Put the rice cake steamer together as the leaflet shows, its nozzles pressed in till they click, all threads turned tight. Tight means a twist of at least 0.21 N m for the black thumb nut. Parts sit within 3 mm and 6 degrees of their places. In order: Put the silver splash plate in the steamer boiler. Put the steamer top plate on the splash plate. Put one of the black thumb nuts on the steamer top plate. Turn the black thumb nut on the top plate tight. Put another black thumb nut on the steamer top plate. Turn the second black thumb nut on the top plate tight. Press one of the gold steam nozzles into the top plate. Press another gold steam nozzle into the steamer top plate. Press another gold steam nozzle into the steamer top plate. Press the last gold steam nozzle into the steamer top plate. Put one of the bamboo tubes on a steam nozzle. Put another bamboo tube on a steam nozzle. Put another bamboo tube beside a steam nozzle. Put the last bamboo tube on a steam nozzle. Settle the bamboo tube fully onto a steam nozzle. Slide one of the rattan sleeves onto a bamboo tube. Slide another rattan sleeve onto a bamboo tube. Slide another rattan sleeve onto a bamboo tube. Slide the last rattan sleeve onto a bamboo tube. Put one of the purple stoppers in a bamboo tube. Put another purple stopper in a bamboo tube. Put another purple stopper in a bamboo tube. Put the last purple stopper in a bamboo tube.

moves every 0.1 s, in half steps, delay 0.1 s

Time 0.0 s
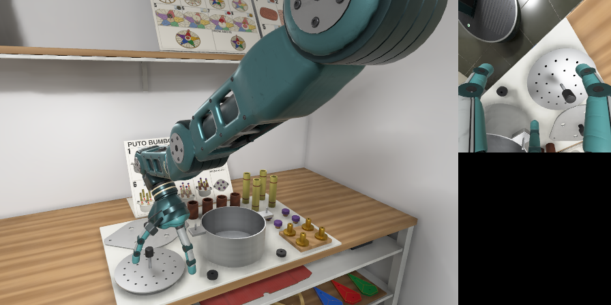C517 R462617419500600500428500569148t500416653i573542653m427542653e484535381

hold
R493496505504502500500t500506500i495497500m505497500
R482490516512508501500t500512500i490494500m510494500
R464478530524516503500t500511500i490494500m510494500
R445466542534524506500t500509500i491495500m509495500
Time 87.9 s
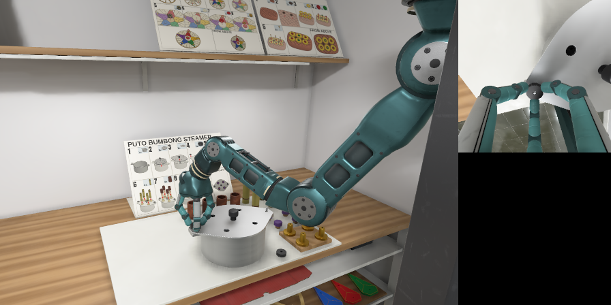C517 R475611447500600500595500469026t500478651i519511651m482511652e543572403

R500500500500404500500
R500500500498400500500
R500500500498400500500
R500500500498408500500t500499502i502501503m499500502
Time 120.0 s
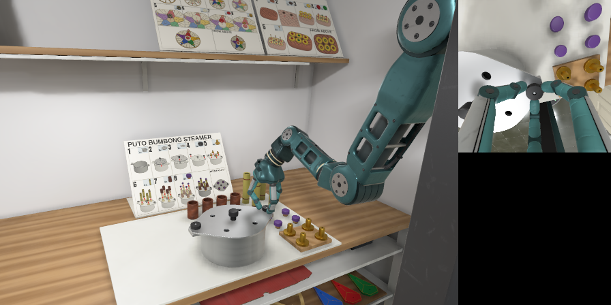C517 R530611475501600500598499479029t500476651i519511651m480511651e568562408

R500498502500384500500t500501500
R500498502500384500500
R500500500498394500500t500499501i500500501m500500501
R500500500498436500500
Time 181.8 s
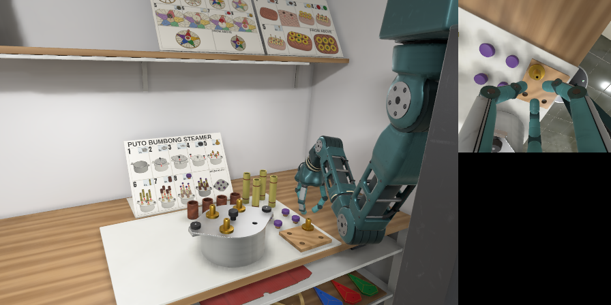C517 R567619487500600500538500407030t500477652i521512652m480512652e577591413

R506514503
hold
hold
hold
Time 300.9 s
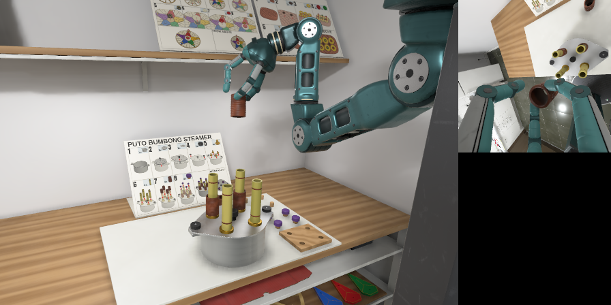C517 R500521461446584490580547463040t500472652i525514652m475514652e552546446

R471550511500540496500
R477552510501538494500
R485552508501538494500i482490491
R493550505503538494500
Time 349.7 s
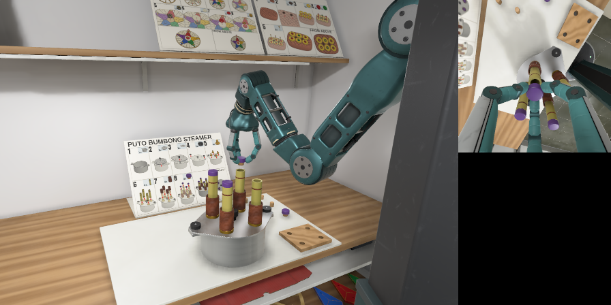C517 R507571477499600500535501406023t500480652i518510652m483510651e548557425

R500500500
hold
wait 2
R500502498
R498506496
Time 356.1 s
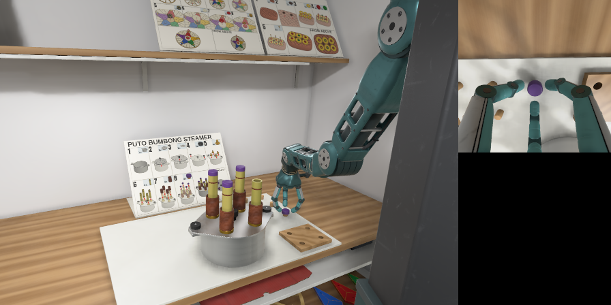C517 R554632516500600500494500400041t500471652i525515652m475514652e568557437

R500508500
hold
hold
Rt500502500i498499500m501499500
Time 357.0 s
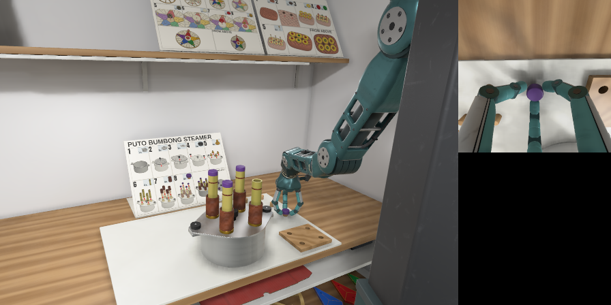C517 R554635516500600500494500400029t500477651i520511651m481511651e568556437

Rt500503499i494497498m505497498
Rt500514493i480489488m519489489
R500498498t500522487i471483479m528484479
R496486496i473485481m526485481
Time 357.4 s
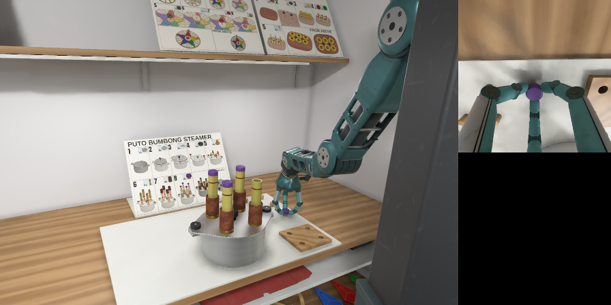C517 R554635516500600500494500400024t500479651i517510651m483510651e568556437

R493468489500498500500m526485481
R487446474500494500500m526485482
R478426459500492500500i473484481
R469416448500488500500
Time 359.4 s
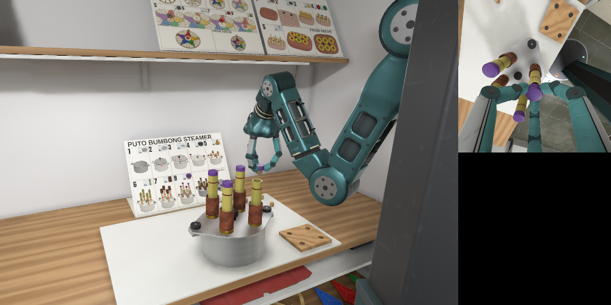C517 R519571457500600501540501408022t500480650i516510650m484509650e558564412

hold
hold
R498500500
hold
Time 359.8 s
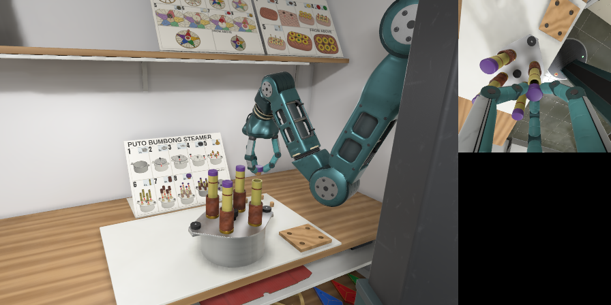C517 R519571456500600500540500408022t500480650i516510650m484509650e558564412

hold
hold
R500502498
R498506496
R498514496
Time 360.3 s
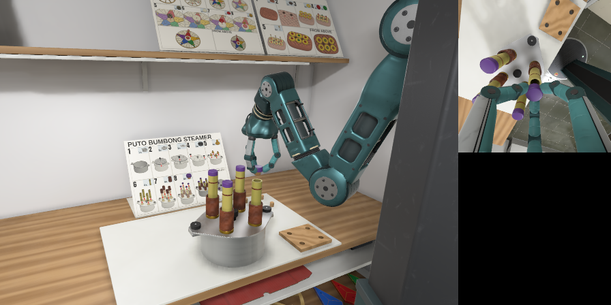C517 R519571456500600500540500408022t500480650i516510650m484509650e558565412

R500518498t500521489i474483481m525484483
R500518500
R500516500
R500516500
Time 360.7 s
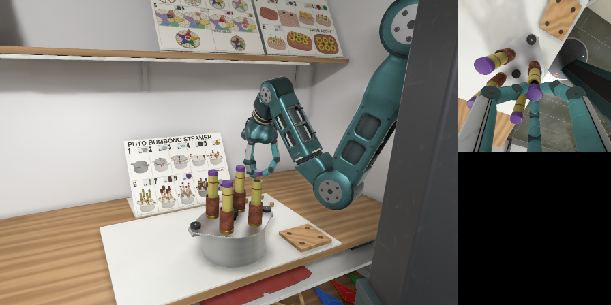C517 R518575455500600500540500408022t500480650i516510650m484509650e560565410

R500516502i474483481m525484483
R500514502i474483481m525484483
R500512500i474483481m525484483
Ri474483481m525484483
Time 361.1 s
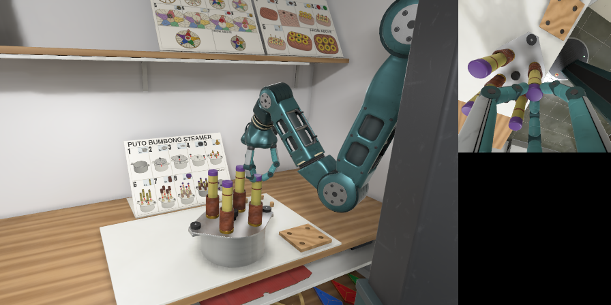C517 R518578456500600500540500408022t500480650i516510650m484509650e562566408

Ri474483481m525484483
Ri474483481m525484483
R500502500i474483481m525484483
Rt500516492i480487487m520487488
Rt500506498i493495497m507495497
Rt500499500i501500500m499500500
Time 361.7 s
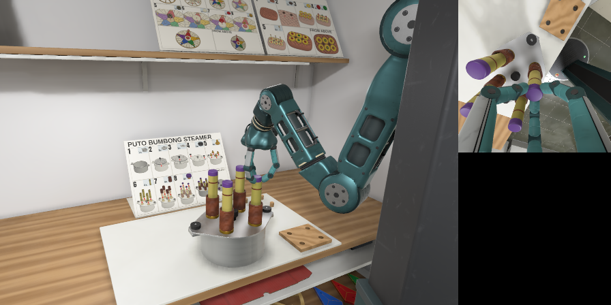C517 R518579456499600500540501408023t500479650i517510651m483510650e562566408

Rt500499500
Rt500498500i501501500m499501500
Rt500498500i501501500m499501500
Rt500498500i502501500m498501500
Rt500498500
Rt500499500
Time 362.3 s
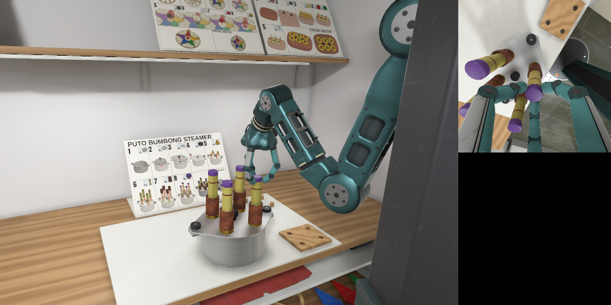C517 R518579456500600500540500408029t500476651i520511651m481511650e562566408

Rt500498501i503502501m497502501
R500498500t500497501i504502501m496502501
R500484500t500496501i504502501m496503501
R504468504t500495501i505503501m495503501
R514458516500506500500t500495501i505503501m495503501
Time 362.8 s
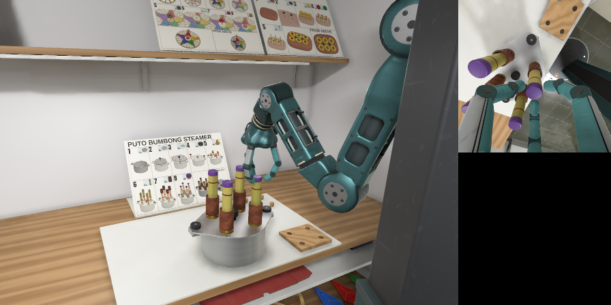C517 R519577455499600500540500408038t500472652i524514652m477514651e562566408

R529456531500514500500
R549470552498522500500t500492500i507504500m493504500
R565486567498530500500t500497500i503502500m497502500
R571496572500532498500t500493500i506504500m494504500
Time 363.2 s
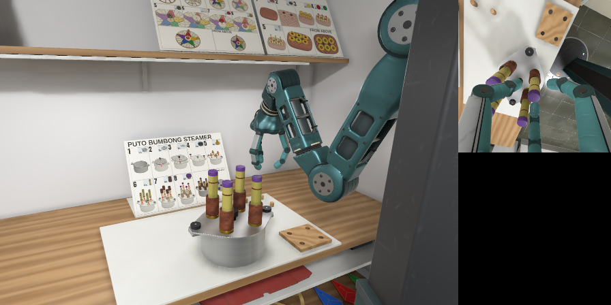C517 R527569464499600500528500404052t500465652i530517652m471517652e558564416

R565500569502530498500t500498500i503501500m497502500
R549500552502522498500t500492500i507504500m493504500
R533500534500514500500t500490500i509505500m491505500
R514500516
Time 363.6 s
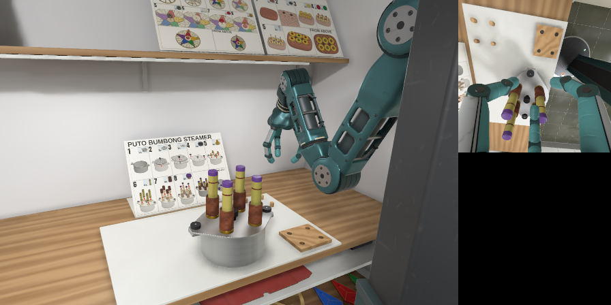C517 R539569477499600500509500400064t500459652i535520652m465520652e562562423

R504500504
R500500500502500498500
hold
hold
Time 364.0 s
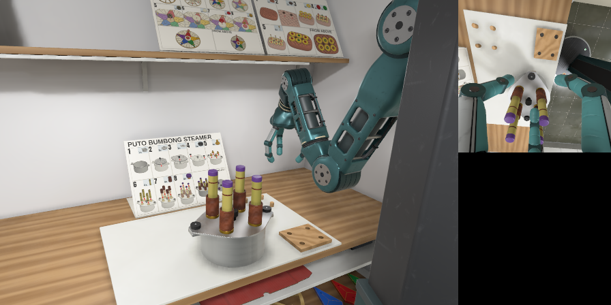C517 R540569478500600500507500400078t500452652i541524652m459524652e562562424

hold
hold
hold
hold
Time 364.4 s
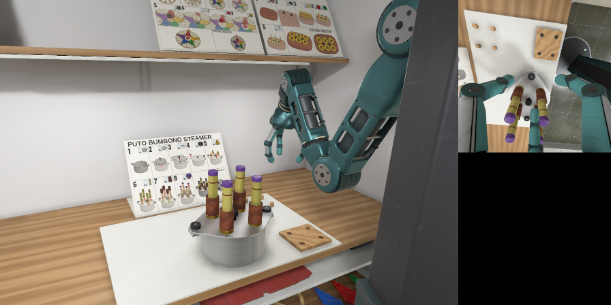C517 R540569478500600501508501400079t500452652i541524652m459524652e562562424

hold
hold
hold
hold
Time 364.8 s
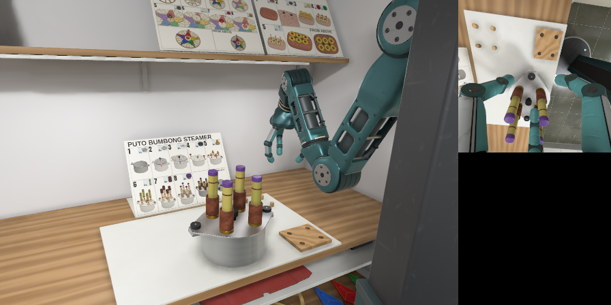C517 R540569478500600501508501400079t500452652i541524652m459524652e562562424

done
